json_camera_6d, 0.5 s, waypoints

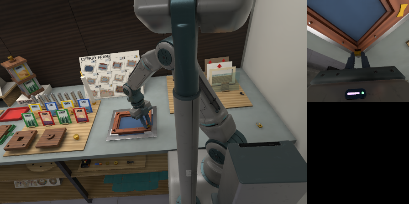R -33 121 991, 32 85 42, 70 -51 49, 19. Base. Camera 768, -13 -77 -63
{"arm": {"position": [-0.033, 0.121, 0.991], "rotation": [-0.633, -0.137, 0.762, 0.703, -0.515, 0.491], "gripper": 0.019}, "base": [0.000, 0.000, 0.000]}

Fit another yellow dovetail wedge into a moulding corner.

{"arm": {"position": [-0.032, 0.124, 0.995], "rotation": [-0.633, -0.137, 0.762, 0.702, -0.515, 0.491], "gripper": 0.000}, "base": [0.000, 0.000, 0.000]}
